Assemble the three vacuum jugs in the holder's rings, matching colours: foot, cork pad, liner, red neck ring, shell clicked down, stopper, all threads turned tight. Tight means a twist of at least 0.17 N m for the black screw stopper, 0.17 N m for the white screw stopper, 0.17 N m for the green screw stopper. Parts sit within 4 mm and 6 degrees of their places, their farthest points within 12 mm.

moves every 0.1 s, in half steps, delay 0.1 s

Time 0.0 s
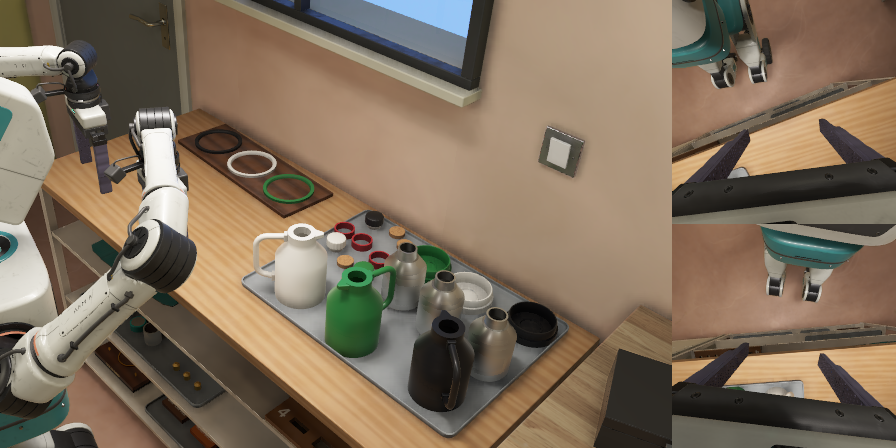C535 R430719528500600500447500585128e444664455 L379719591500600500447500585128e306666599

hold
R500496500 L500496500
R500488500e500488500 L500488500e500488500
R500478500e500476500 L500476500e500476500
R500466500e500466500 L500466500e500464500
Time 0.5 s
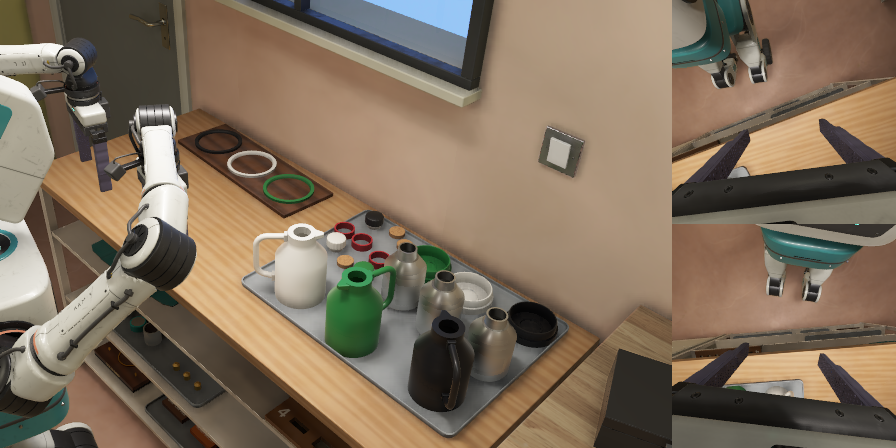C535 R430718528500600500447500585128e444663455 L379717591500600500447500585128e306665599

R500456500e500460500 L500458500e500460500
R500448500e497456501 L500448500e501454498
R500454500e498456499 L500452500e501456498
R500456500e500458500 L500456500e501458498
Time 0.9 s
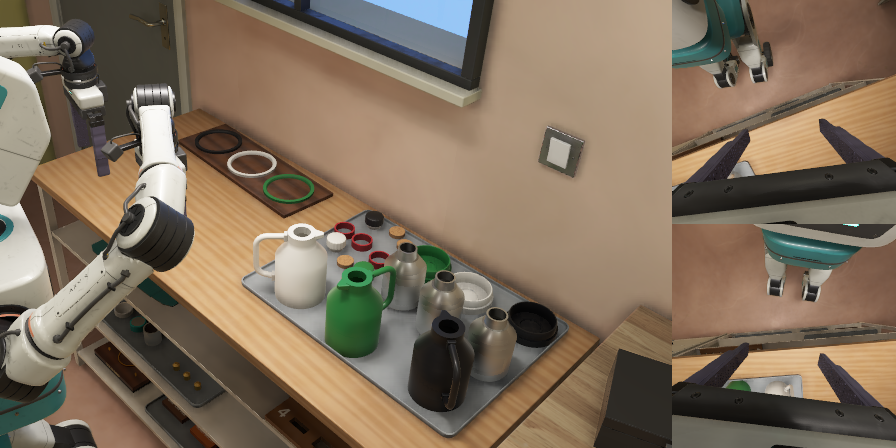C535 R430707528500600500447500585128e443655455 L379706591500600500447500585128e306656598

R500460500e500460500 L500462500e500460500
R500460500e500460500 L500462500e500460500
R500460500e500460500 L500460500e500460500
R500462500e500460500 L500460500e500460500
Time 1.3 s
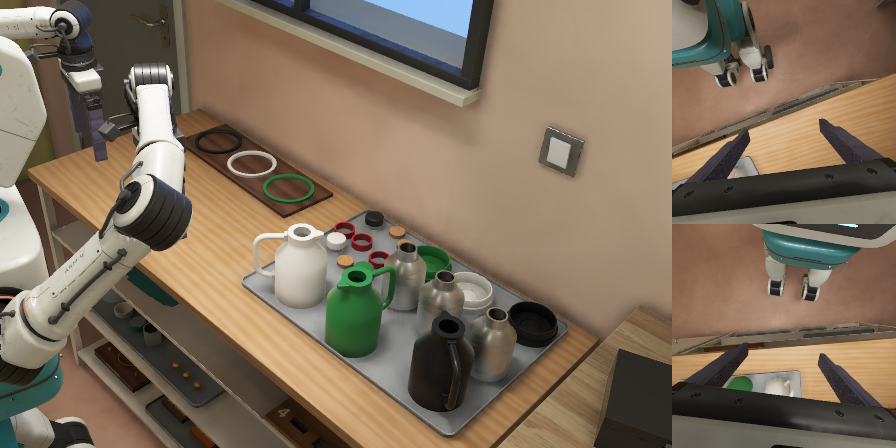C535 R430699528500600500447500585128e443646455 L379699591500600500447500585128e306647598

R500462500e500460500 L500460500e500460500
R500462500e500460500 L500462500e499460502
R500458500e500458500 L500458500e500460500
R500458500e500460500 L500458500e500460500
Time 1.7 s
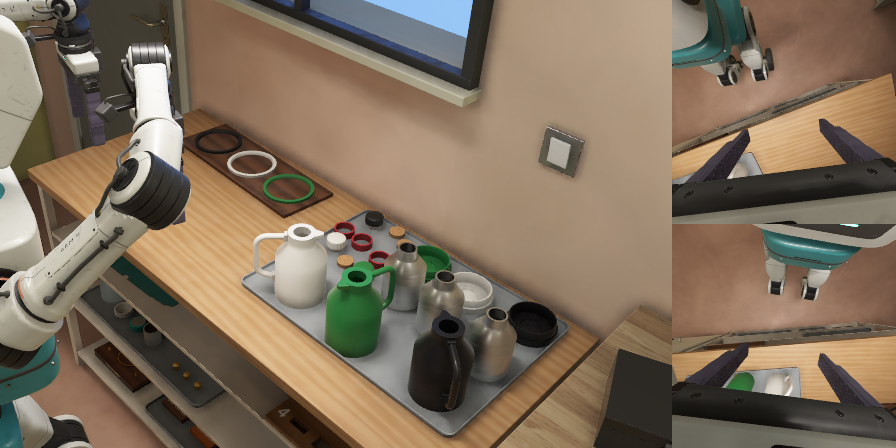C535 R430691528500600500447500585128e443637455 L379690591500600500447500585128e306638598

R500460500e500460500 L500462500e500460500
R500462500e502460501 L500462500e500460500
R500460500e502460501 L500460500e500460500
R500460500e500460500 L500460500e500460500
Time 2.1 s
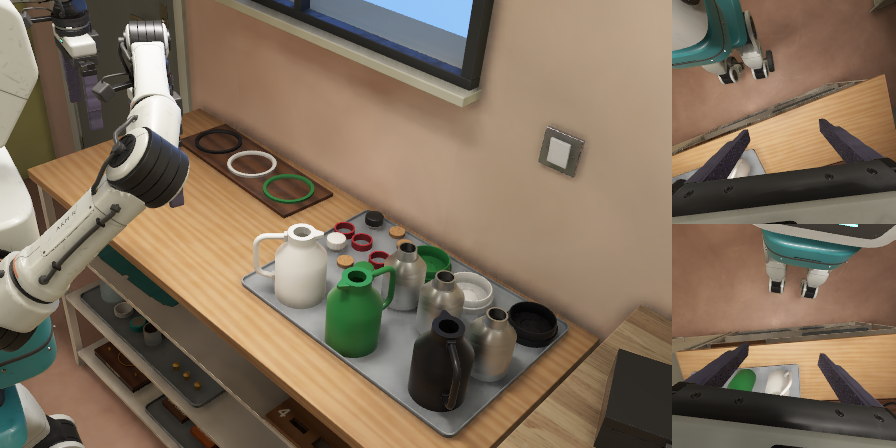C535 R430682528500600500447500585128e443628455 L379681591500600500447500585128e306629598

R500464500e500460500 L500464500e499462502
R500470500e503462499 L500470500e499464504
R500482500e503472499 L500482500e499472504
R500494500
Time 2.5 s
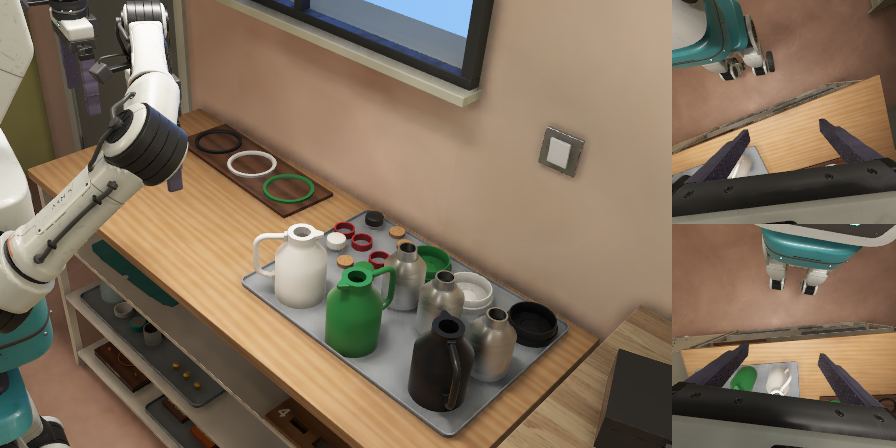C535 R430674528500600500447500585128e444619455 L379673591500600500447500585128e306621599

L500498500
hold
hold
hold
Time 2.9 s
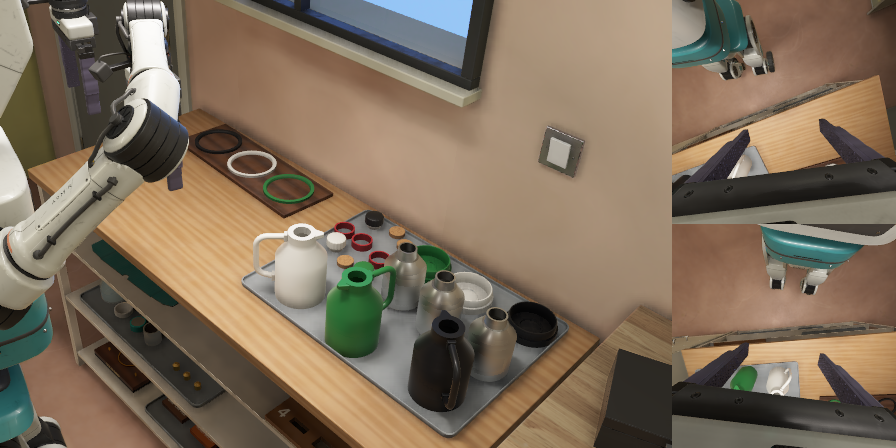C535 R430673528500600500448500585128e444618455 L379672591500600500447500585128e306620599

hold
L499500502500498500500
L498500506501494498500
L494498513501488496500
L490496518501482496500
L488498523499476496500
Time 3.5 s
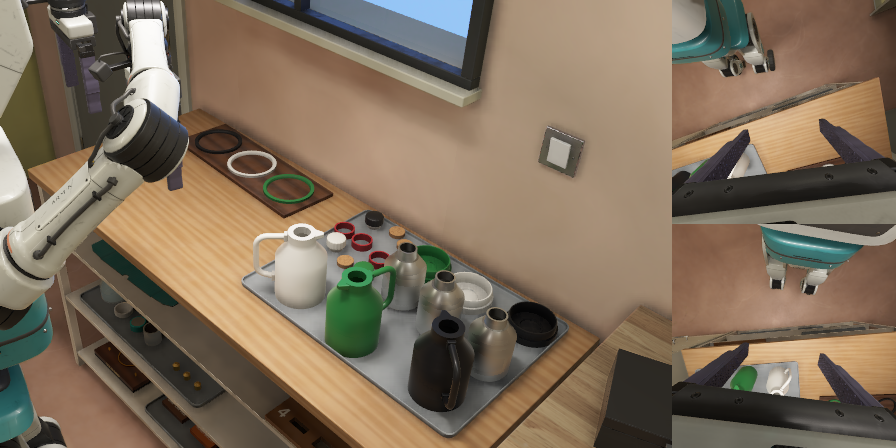C535 R430673528500600500447500585128e444618455 L379672592501600500443500582128e304620599

L487498527500470494500e472508495
L483498532501464492500e467510493
L480498535501458490500e463516496
L476502538499454489500e461522497
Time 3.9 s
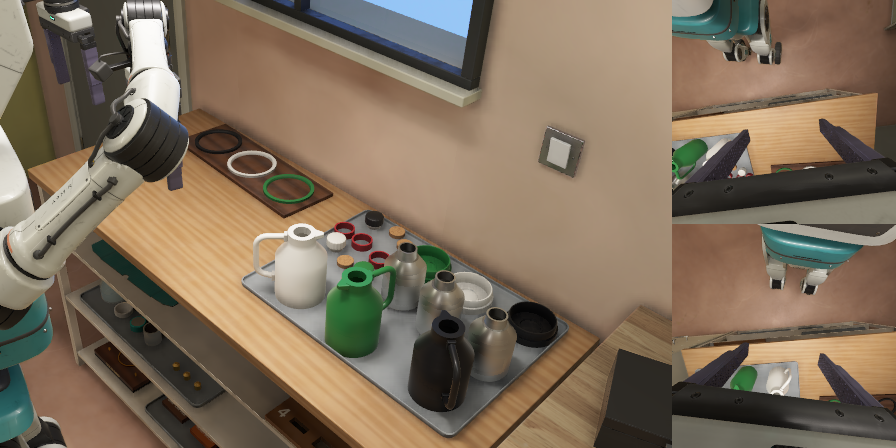C535 R430673528500600500447500585128e444618455 L376672598506600501427504568128e299623599

L476504540498452489500e458528499
L475506542496448488500e458532499
L474510540492444487500e458536499
L476514540490442486500e460542501
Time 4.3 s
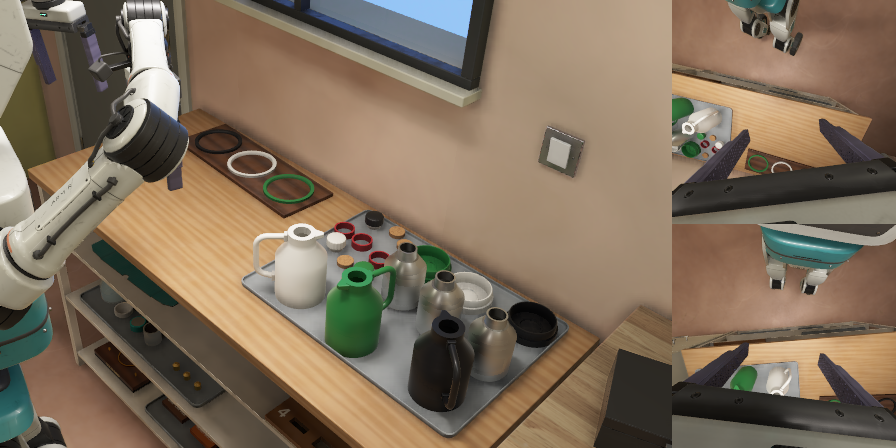C535 R430673528500600500447500585128e444618455 L371672607515599502408513536128e290629599

L478520539488440485500e463546504
L483524539486438485500
L487528533484438486500
L492532529481440487500e480556510
